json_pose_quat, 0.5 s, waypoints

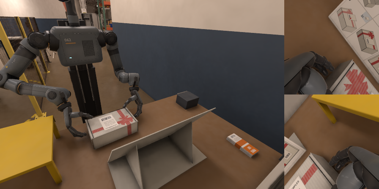R 552 -102 79, 38 81 -44, 52 -59 -62, 73, tips 17 2 123, 28 91 125, 6 92 125, -17 92 121. L 554 151 80, 37 -82 -44, -53 -57 63, 73, tips 17 -2 124, 28 -91 125, 6 -91 125, -17 -91 121. Base. Camera 1132 -127 563, -74 46 -50, 52 86 2
{"right": {"position": [0.552, -0.102, 0.079], "rotation": [0.428, -0.836, -0.152, -0.308], "gripper": 0.073, "thumb": [0.017, 0.002, 0.123], "index": [0.028, 0.091, 0.125], "middle": [0.006, 0.092, 0.125], "ring": [-0.017, 0.092, 0.121]}, "left": {"position": [0.554, 0.151, 0.080], "rotation": [0.434, 0.832, -0.157, 0.307], "gripper": 0.073, "thumb": [0.017, -0.002, 0.124], "index": [0.028, -0.091, 0.125], "middle": [0.006, -0.091, 0.125], "ring": [-0.017, -0.091, 0.121]}, "base": [0.000, 0.000, 0.000]}

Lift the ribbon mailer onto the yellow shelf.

{"right": {"position": [0.550, -0.087, 0.078], "thumb": [0.016, 0.001, 0.123], "ring": [-0.016, 0.091, 0.121]}, "left": {"position": [0.552, 0.130, 0.080], "gripper": 0.072, "index": [0.027, -0.091, 0.125], "ring": [-0.016, -0.091, 0.121]}}
